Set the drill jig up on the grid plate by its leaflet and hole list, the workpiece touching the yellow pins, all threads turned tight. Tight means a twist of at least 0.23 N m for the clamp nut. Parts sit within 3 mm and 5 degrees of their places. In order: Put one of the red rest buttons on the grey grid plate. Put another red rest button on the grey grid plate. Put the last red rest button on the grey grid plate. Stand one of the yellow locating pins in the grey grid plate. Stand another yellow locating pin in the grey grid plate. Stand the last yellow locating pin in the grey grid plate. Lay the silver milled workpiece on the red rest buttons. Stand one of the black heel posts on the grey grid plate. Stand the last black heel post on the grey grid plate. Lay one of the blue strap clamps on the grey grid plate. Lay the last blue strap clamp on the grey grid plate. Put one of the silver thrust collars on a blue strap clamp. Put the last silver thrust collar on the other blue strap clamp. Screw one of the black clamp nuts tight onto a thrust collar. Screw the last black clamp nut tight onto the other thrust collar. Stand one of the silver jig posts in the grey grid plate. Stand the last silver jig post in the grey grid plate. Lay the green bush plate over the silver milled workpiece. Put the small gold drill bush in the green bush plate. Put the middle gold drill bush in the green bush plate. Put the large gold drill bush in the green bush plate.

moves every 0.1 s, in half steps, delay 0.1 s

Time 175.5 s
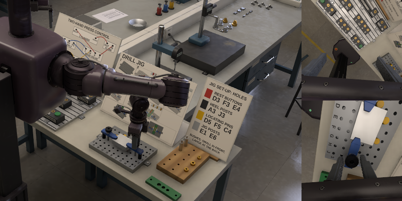C534 R510794607500600500525500597030e534686548 L398703680500600500599500514110e327633656

hold
R499498499500508500500
R499498499500548500500
R499498499500592500500
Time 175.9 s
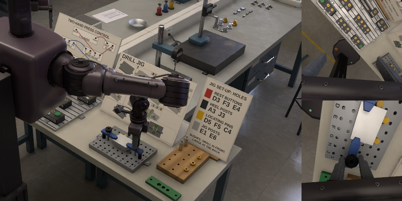C534 R510794607500600500533500595028e534687548 L398703680500600500599500514110e327633656

R499498499500610500500
R499498499500612500500e500506500
R499498499500614500500
R499498499500614500500
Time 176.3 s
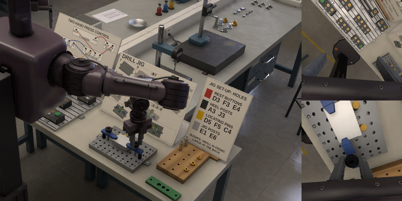C534 R510794607500600499592500539028e534689547 L398703680500600500599500514110e326633656

R499498499500612500500e500504500
R499498499500612500500
R499498499501614499500
R497498497501614499500
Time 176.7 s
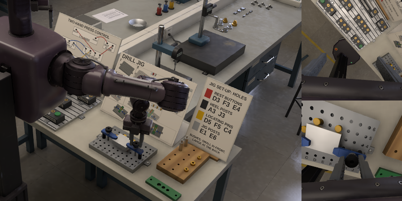C534 R510794607500600499594500465028e534690547 L398703680500600500599500514110e326633656

R497498497500612500500e499506504
R497498497500612500500
R497498497500614500500
R497498497500612500500
